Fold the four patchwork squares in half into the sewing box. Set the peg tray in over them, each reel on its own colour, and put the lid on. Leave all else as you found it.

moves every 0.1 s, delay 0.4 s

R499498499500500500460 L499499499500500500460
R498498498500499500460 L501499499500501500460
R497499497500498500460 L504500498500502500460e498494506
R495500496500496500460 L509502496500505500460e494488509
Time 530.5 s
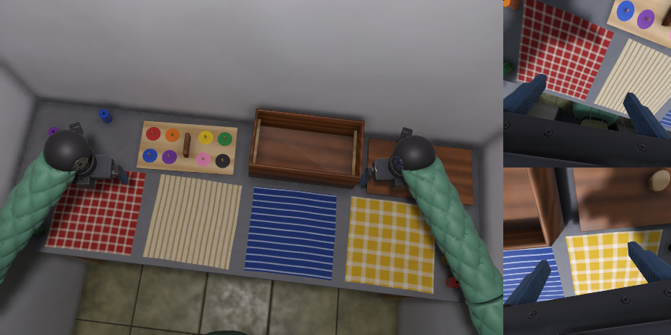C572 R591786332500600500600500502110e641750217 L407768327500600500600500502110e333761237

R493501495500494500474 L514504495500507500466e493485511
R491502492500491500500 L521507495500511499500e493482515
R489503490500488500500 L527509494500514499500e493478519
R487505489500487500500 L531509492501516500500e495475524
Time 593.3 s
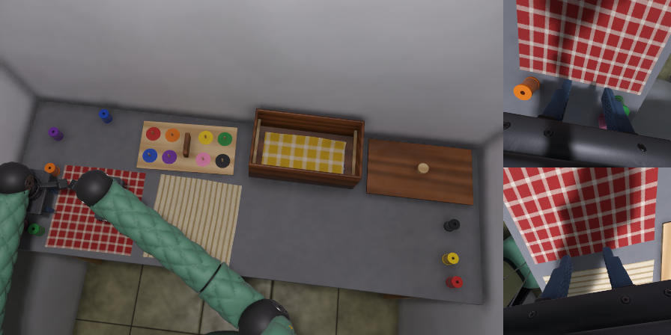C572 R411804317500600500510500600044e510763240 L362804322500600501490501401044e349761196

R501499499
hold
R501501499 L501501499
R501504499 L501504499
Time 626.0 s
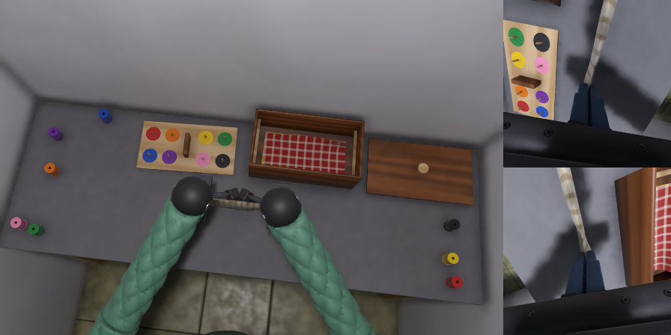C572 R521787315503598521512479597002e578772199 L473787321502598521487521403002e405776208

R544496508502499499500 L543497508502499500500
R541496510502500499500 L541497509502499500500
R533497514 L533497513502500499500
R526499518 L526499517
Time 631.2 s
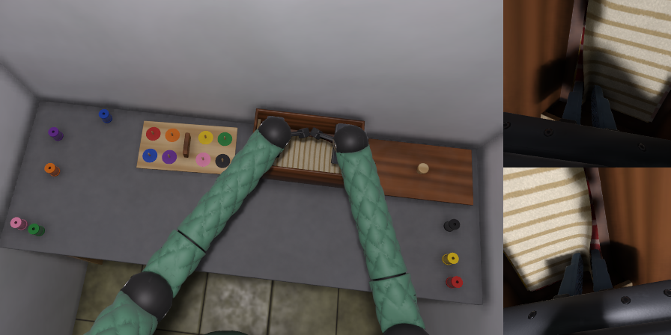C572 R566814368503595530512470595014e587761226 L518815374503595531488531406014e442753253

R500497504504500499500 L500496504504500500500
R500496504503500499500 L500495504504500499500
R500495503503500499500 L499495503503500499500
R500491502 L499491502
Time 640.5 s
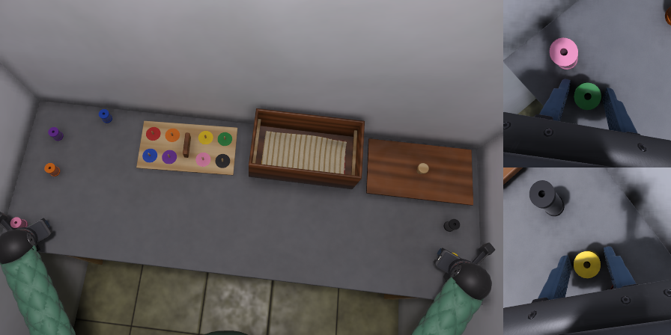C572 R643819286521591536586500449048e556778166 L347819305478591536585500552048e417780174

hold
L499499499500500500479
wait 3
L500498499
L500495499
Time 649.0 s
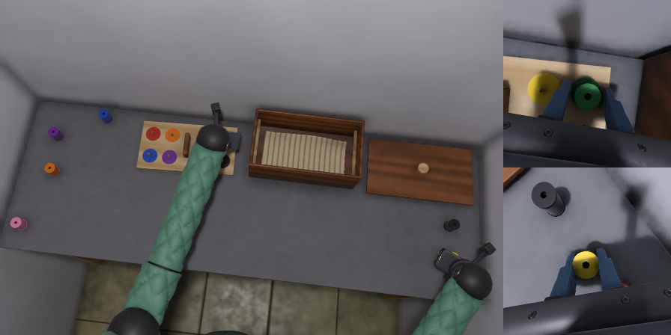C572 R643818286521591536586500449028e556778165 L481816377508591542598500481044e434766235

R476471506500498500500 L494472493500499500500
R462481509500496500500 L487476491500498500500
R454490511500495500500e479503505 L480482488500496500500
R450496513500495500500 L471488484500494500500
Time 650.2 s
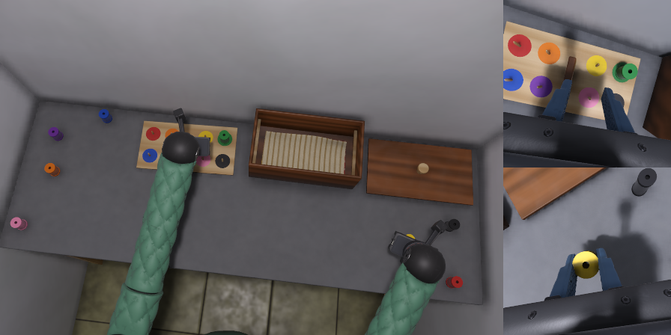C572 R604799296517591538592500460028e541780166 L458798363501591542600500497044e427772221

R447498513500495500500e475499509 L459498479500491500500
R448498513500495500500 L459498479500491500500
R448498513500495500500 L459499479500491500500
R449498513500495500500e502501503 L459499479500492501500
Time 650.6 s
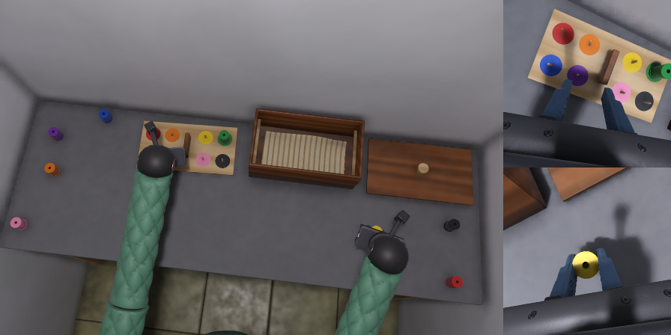C572 R583799302513591540595500468028e532780165 L441798355496590542599500510044e421776212

R448498513500495500500e507501503 L459499479500492501500
R451499512500495500500 L461498480500491500500
R449499513501494501500 L459498479500491500500
R449498513501494501500e504502511 L460499479500491500500
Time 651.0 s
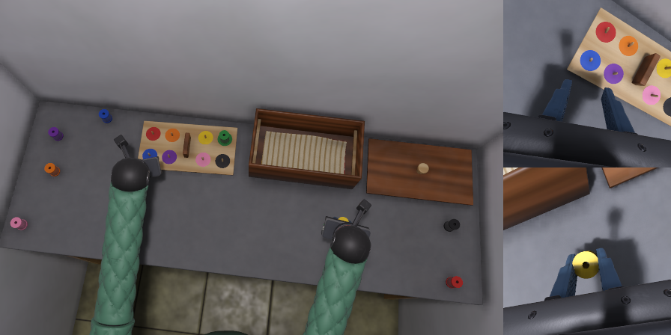C572 R560799308511591541597500475028e522779167 L423798346491590542597500523044e416778202

R448498513500495500500e509502513 L459499478500491500500
R451498513500495500500 L461498479500491500500
R450498513500495501500e497500517 L460498479499491501500
R450499513500495501500e507502519 L459498479499491501500
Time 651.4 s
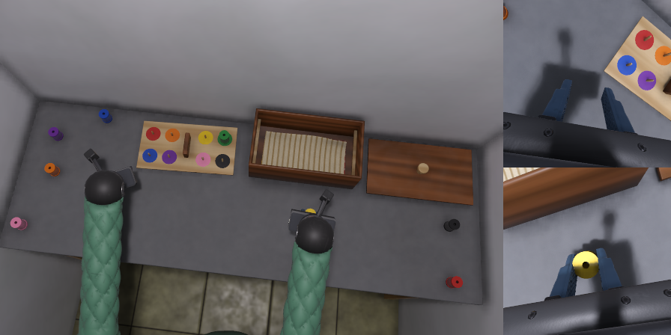C572 R538799313507591542598500482028e520779168 L406798337485590540594500535044e411779194

R450499513500495500500e501501521 L460498479500492500500
R451498516500494500500 L461499479500492500500
R451498518500494501500e493499528 L460498479500491501500
R455498522500494501500e507499535 L461498479500491501500
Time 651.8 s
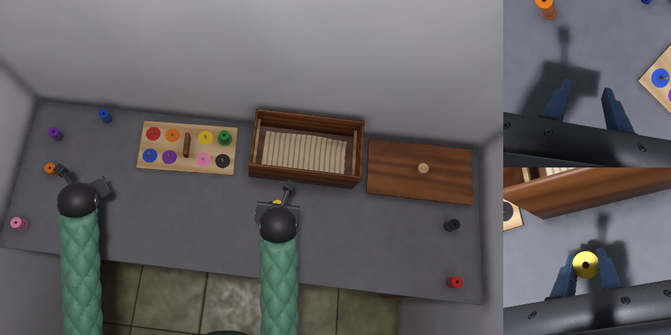C572 R517799319505591542599500489028e521779173 L389798329480591537588500547044e407780187

R458499526500494501500e503498539 L460498478500491500500
R464499530500495501500 L461498479500491500500
R467498532501495501500e496495542 L462498479500491501500
R473498535501496500500e509493548 L462498479500492501500
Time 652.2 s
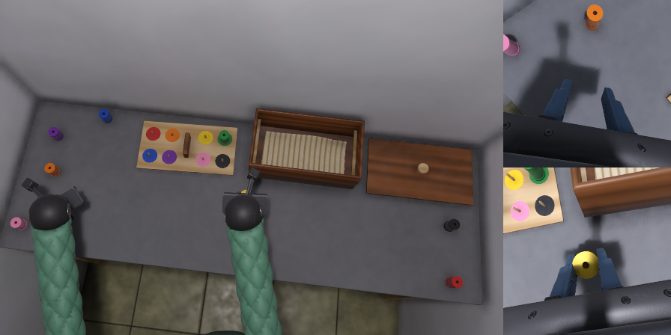C572 R495799326501591542600500497028e519779182 L372798320476591535582500558044e403780181

R479499537500496500500e506491548 L464500481500492500500
R483499540500496501500e496489547 L468504485500493500500
R485499542500496501500 L471509489500494501500
R487499541500497500500 L477513494500496501500
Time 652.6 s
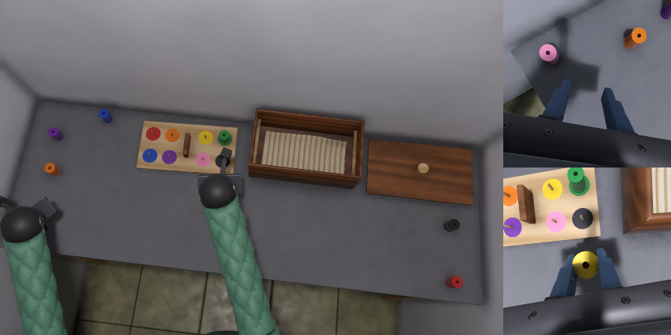C572 R479799340498591542600500505028e519778198 L355798311471591531574500568044e400779175

R488498543500497500500 L481517498500497500500
R489499540500496501500 L487519502e492499505
R490500537501496501500 L490521504
R493506529501497500500 L492521505
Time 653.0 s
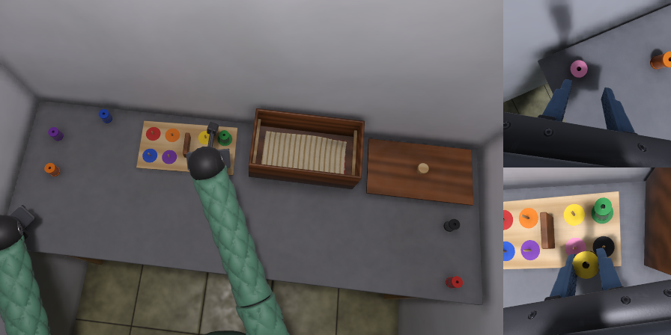C572 R472799357496591542600500510028e519774216 L341801306468591528567500574044e397779173

R495513521 L493520506
R498518510 L495516505
R500519502 L496513503
R501514499 L497508502
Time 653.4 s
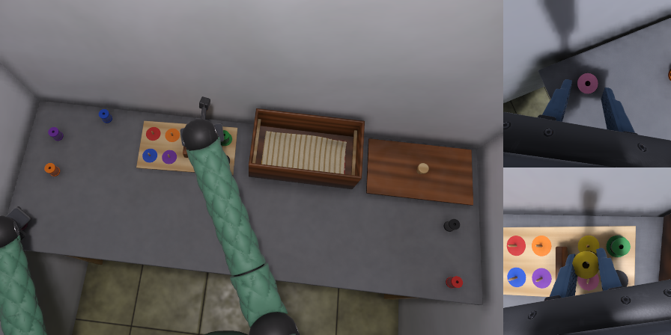C572 R466800375494591542599500515028e516767233 L335810307468591527566500576044e394779173

R501508499 L498504501
R501502499 L500501501
R501500499
hold
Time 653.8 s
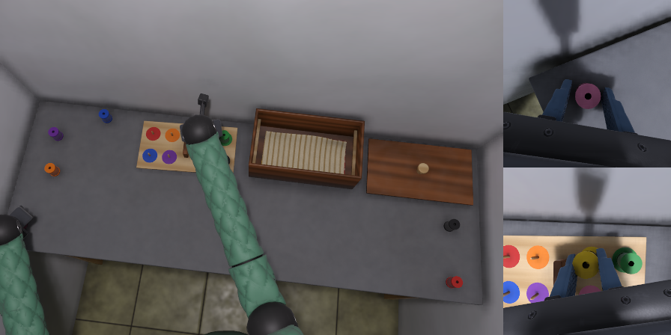C572 R465808379494591541599500516028e515765238 L332818309468591527566500576044e393779175

hold
hold
hold
hold
R502499499 L502498499
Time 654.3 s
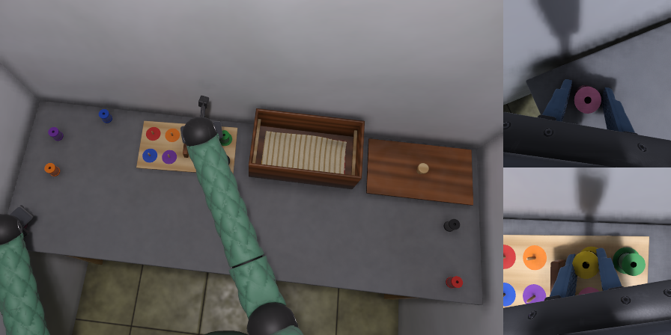C572 R465810379494591542599500516028e515765238 L332819310468591528566500575044e393778176

hold
R502498499
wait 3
R501500498
R501501497
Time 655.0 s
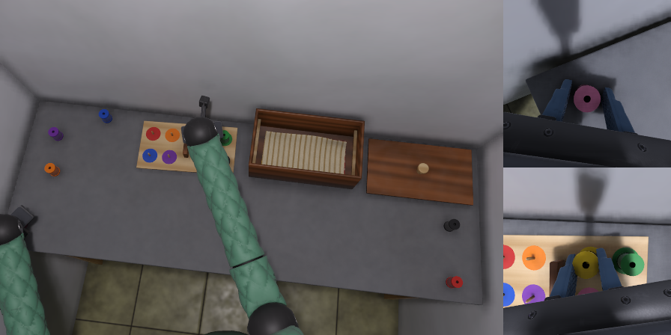C572 R466810379494591542599500516028e515765238 L332819310468591528566500575044e393779176

R501503497
R501503498
R501504499
R501504499
R501504499
R501504499
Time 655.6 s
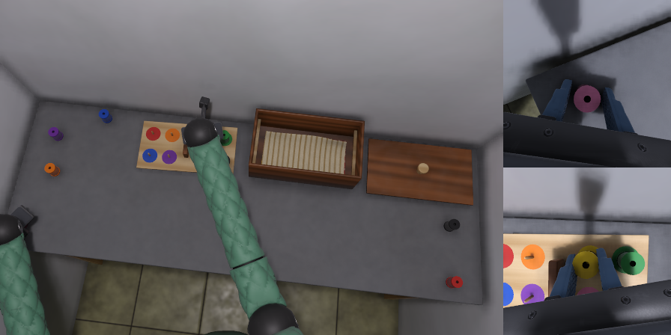C572 R466811378494591542599500516028e515765237 L332819310468591528566500575044e393779176

R501504499
R501503499
R501503499
R501504499
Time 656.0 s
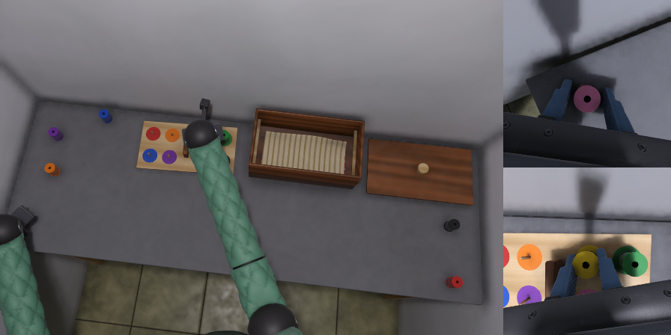C572 R466814378494591542599500516028e515765237 L332819310468591528566500575044e393779176

R501504499
R501504499
R501503499
hold
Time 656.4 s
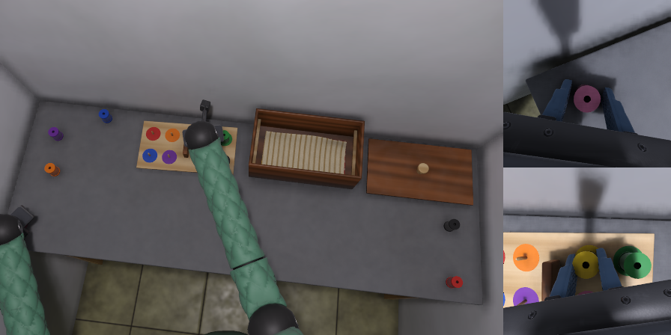C572 R466816378494591542599500516028e515765237 L332819310468591528566500575044e393779176

R501498499
hold
hold
hold
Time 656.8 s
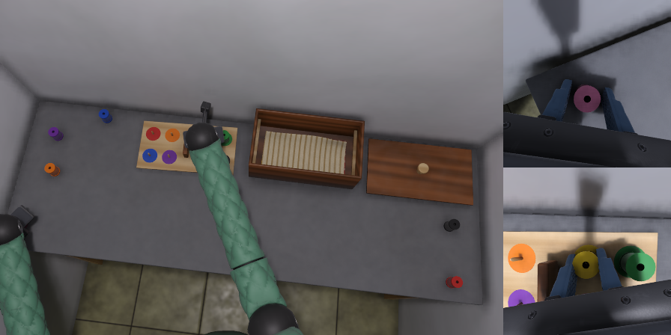C572 R466818378494591542599500516028e515765237 L332819310468591528566500575044e393779176

hold
hold
R500498499500500500516 L501498499500500500482
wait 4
R501496499 L501497499
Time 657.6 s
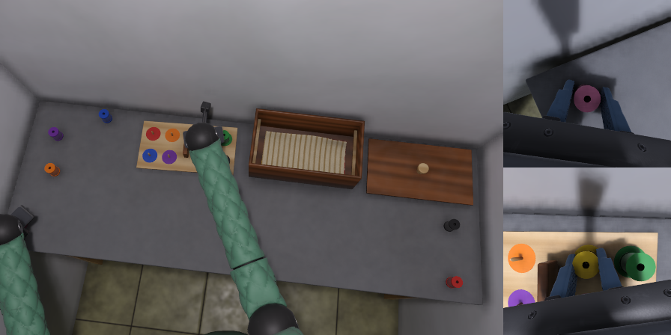C572 R466818378494591542599500516028e515765237 L332819310468591528566500575029e393779176

R501493498 L501495499
R502486497 L501492499
R502480496 L500489499
R502473495 L500486499
R502468493 L501482499
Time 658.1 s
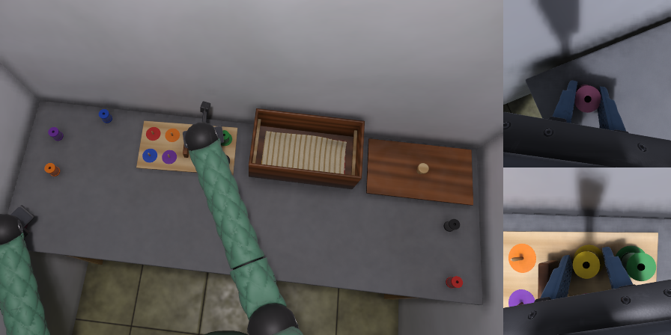C572 R466818378494591542599500516044e515765237 L332819310468591528566500575029e393779176

R503468487 L502477499
R506472479500501500500 L502474500
R510480469500503500500 L505474501500501500500
R513489460500504500500 L510475503500502500500
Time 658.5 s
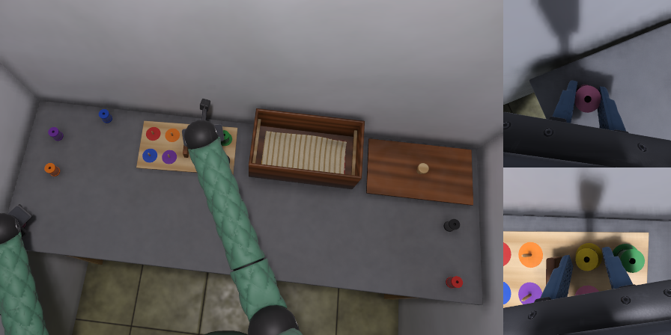C572 R466810377494591542599500516044e515766236 L332815310468591528566500575029e393778176

R515495454500505500500 L518479506500504500500
R515497453500505500500 L524485508500505500500
R517498453500505500500 L530491510500506500500
R520499453500505500500 L533495512500507500500
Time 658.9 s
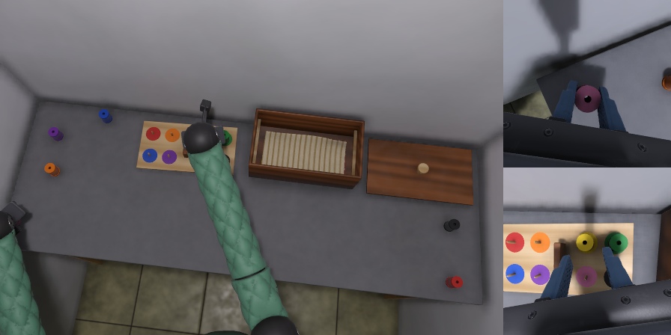C572 R468799369494591542599500514044e516769229 L333806310468591528566500575029e392778177

R524499456500505500500 L536498513500507500500
R528500458499505500500 L536498513500507500500
R534499461499505500500 L536498513500507500500
R538499464500506500500 L535498513500508500500
